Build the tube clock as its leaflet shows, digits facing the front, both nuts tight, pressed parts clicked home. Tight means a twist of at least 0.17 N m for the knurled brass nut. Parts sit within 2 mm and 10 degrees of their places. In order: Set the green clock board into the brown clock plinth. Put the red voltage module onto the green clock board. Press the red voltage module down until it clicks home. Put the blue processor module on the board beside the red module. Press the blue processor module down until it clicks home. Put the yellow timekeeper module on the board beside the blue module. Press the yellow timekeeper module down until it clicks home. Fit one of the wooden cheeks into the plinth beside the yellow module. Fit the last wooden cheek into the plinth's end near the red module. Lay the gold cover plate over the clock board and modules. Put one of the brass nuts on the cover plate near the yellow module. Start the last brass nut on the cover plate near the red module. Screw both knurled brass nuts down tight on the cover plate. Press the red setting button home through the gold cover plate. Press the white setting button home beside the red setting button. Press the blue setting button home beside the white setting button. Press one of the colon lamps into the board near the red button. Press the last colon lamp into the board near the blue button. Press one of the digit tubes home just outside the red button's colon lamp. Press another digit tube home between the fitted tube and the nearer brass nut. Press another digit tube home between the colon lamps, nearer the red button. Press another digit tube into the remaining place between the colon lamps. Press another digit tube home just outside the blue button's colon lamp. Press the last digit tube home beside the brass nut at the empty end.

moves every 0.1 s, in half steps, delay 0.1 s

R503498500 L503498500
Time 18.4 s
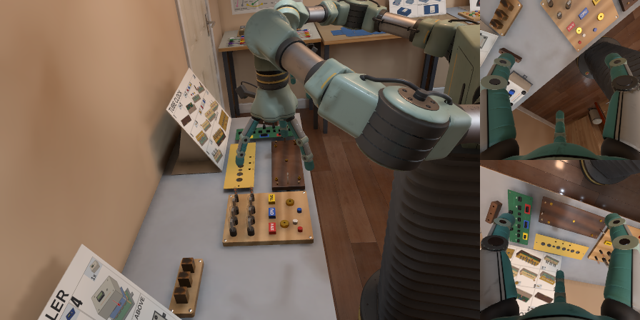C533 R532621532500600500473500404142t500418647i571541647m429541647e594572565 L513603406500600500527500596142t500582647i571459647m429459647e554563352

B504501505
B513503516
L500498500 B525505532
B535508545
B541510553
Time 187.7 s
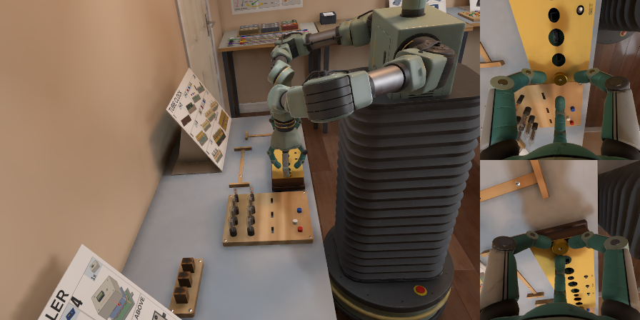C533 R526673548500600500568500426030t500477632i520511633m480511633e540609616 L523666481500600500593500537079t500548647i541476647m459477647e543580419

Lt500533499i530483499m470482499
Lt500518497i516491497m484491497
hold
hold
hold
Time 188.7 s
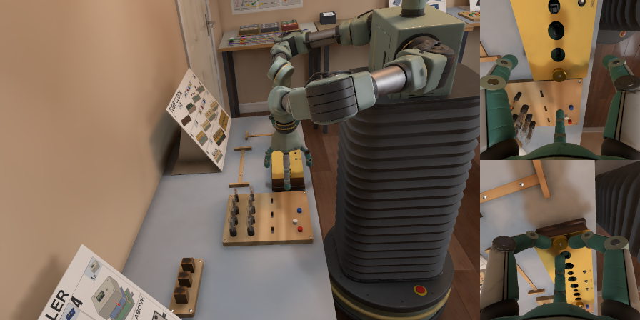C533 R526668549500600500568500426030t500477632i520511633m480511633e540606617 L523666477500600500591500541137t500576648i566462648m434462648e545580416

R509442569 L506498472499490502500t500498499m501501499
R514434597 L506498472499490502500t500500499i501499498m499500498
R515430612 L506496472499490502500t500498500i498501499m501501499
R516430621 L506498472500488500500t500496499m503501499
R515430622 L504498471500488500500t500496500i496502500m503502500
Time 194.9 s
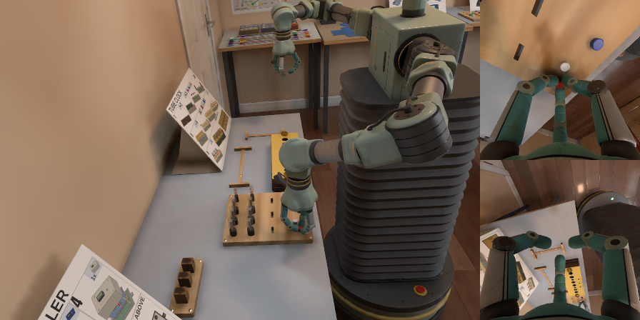C533 R535636612500600500568500426030t500477632i520511633m480511633e583584662 L526678427500600500547500588008t500512645i510495645m488494646e577589389

Lt500490495
Li487507492
Lt500489494m516509491
Li486507491
Lm516509490
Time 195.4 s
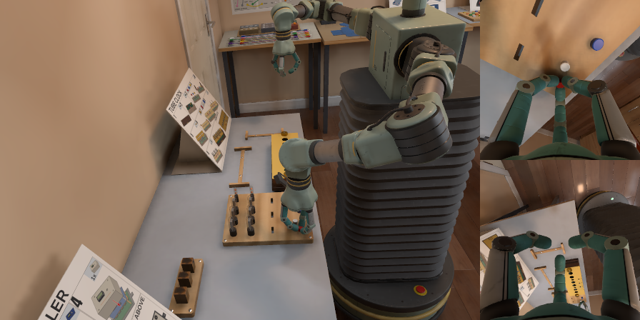C533 R535636612500600500568500426030t500477632i520511633m480511633e583584662 L526678427500600500547500588008t500512645i510495645m488494646e577589389

L502496501t500488494i485508491m517510490
L502488501i485508490m517510489
L502478504t500488493i484508490m518510489
L502466514t500487493
L505458531i484509489m519510488
L506454566e468476516
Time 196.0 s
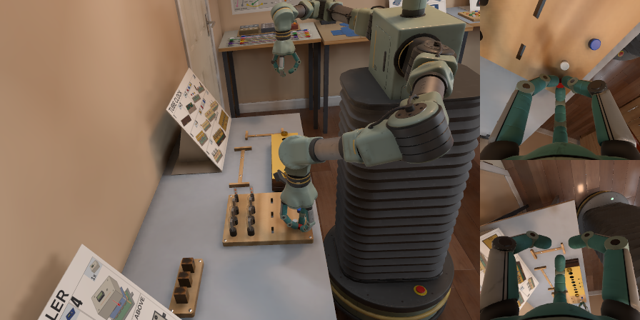C533 R535636612500600500568500426030t500477632i520511633m480511633e583584662 L526675428500600500547500588008t500512645i510495645m488494646e578587389

L509454600i483509489m519511488
L510460626t500486492m519512487
L512466637i482509488m520512486
L511474641
L513478643
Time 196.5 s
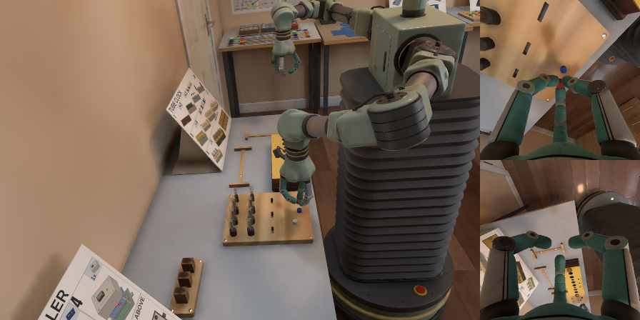C533 R535636612500600500568500426030t500477632i520511633m480511633e583584662 L528667450500600500547500588008t500512645i510496645m488495646e564583397

L513482643
L513484643
L513486643
L513490643
L512494640e415504621
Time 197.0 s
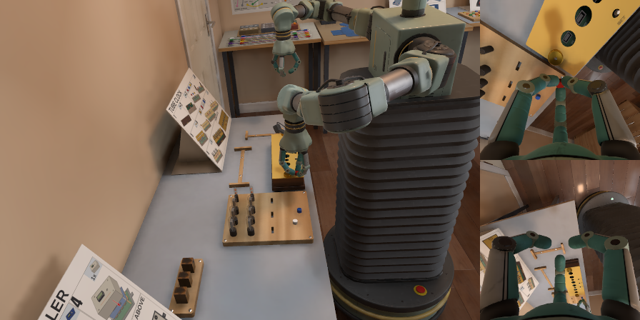C533 R535636612500600500568500426030t500477632i520511633m480511633e583584662 L530664480500600500547500588008t500511645i510496645m488495646e544583417

L512498633
L511504607
L508508575
L505508538
hold
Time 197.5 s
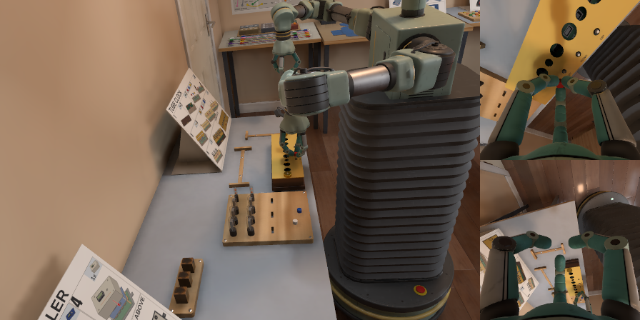C533 R535636612500600500568500426030t500477632i520511633m480511633e583584662 L532665503500600500547500589008t500511645i510496645m488495646e533584437

hold
hold
hold
hold
hold
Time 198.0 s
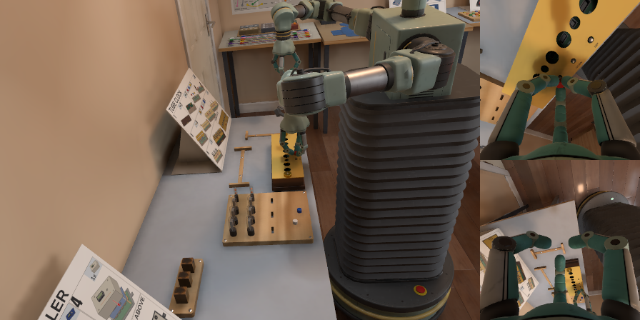C533 R535636612500600500568500426030t500477632i520511633m480511633e583584662 L532665504500600500547500588008t500511645i510496645m488495646e533585437

hold
L501498496
hold
hold
L502498497
Lt501486493i483510489m521511486
